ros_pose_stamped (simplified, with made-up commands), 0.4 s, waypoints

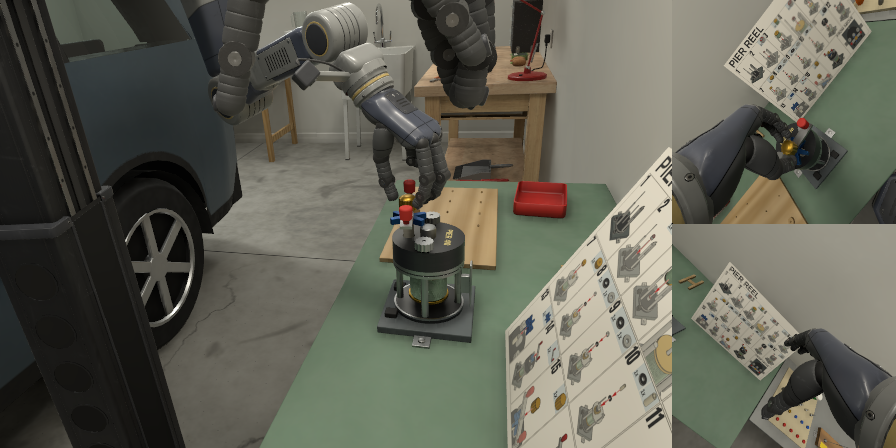R 368 -393 1248, 0 0 -100, 100 0 0, 96, tips 15 -12 123, 21 106 124, 4 106 125, -13 107 122, -28 104 102. L 414 -20 1039, 0 0 -100, -84 54 0, 28, tips 15 -25 124, 24 -68 125, 6 -68 125, -10 -40 61, -22 -40 56. Base. Camera 389 -649 1288, -11 90 -42, 99 8 -8
right_pose: {position: {x: 0.3676, y: -0.3928, z: 1.2481}, orientation: {x: -0.707, y: -0.707, z: 0.000, w: 0.002}}
right_gripper: {position: 0.0960}
right_thumb: {thumb_x: 0.0149, thumb_y: -0.0120, thumb_z: 0.1231}
right_index: {index_x: 0.0211, index_y: 0.1056, index_z: 0.1242}
right_middle: {middle_x: 0.0039, middle_y: 0.1063, middle_z: 0.1253}
right_ring: {ring_x: -0.0126, ring_y: 0.1067, ring_z: 0.1216}
right_little: {little_x: -0.0282, little_y: 0.1043, little_z: 0.1022}
left_pose: {position: {x: 0.4138, y: -0.0198, z: 1.0386}, orientation: {x: 0.481, y: -0.877, z: -0.002, w: 0.000}}
left_gripper: {position: 0.0281}
left_thumb: {thumb_x: 0.0149, thumb_y: -0.0247, thumb_z: 0.1242}
left_index: {index_x: 0.0237, index_y: -0.0677, index_z: 0.1251}
left_middle: {middle_x: 0.0058, middle_y: -0.0680, middle_z: 0.1246}
left_ring: {ring_x: -0.0100, ring_y: -0.0403, ring_z: 0.0613}
left_little: {little_x: -0.0217, little_y: -0.0397, little_z: 0.0555}
base: {forward: 0.0000, left: 0.0000, turn_left: 0.000}

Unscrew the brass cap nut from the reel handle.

right_pose: {position: {x: 0.3681, y: -0.3930, z: 1.2478}, orientation: {x: -0.707, y: -0.707, z: 0.000, w: 0.001}}
left_pose: {position: {x: 0.4138, y: -0.0193, z: 1.0376}, orientation: {x: 0.065, y: -0.998, z: -0.001, w: 0.001}}
left_gripper: {position: 0.0269}
left_thumb: {thumb_x: 0.0156, thumb_y: -0.0245, thumb_z: 0.1243}
left_index: {index_x: 0.0244, index_y: -0.0675, index_z: 0.1252}
left_middle: {middle_x: 0.0048, middle_y: -0.0689, middle_z: 0.1246}
left_ring: {ring_x: -0.0100, ring_y: -0.0402, ring_z: 0.0648}
left_little: {little_x: -0.0209, little_y: -0.0388, little_z: 0.0587}
base: {forward: 0.0000, left: -0.0001, turn_left: 0.000}
